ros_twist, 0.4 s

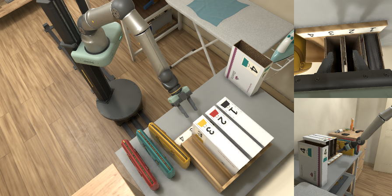R 692 -310 107, 67 -46 -57, 57 82 0, 48. Base. Camera 762 -808 1142, -26 44 -86, 95 29 -13

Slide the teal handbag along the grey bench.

twist: {linear: {x: -0.215, y: -0.059, z: 0.052}, angular: {x: 0.14, y: 0.22, z: 0.07}}
gripper: {position: 0.051}
cmd_vel: {linear: {x: 0.000, y: 0.000}, angular: {z: 0.000}}
